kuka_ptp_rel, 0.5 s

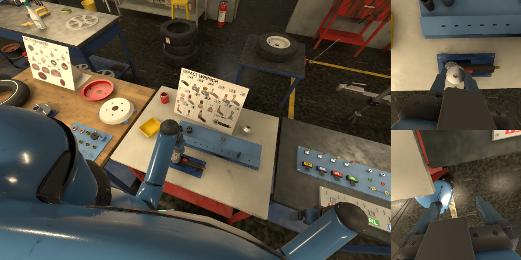R joints 36 -12 124 0 -112 -36, 291 -366 986, 0 0 -100, 0 -100 0, 94. L joints 5 -4 114 2 -104 -17, 423 246 972, 10 -3 -99, -21 -98 0, 43. Torso joints 819. Base. Camera 89 36 1733, 52 18 -83, 34 -94 1

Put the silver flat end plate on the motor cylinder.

R: PTP_REL {A1 0.03, A2 -0.09, A3 0.12, A4 0.01, A5 0.00, A6 -0.03}
L: PTP_REL {A1 2.39, A2 -2.49, A3 1.30, A4 0.24, A5 1.16, A6 -2.35}
L: GRIP(33.5)
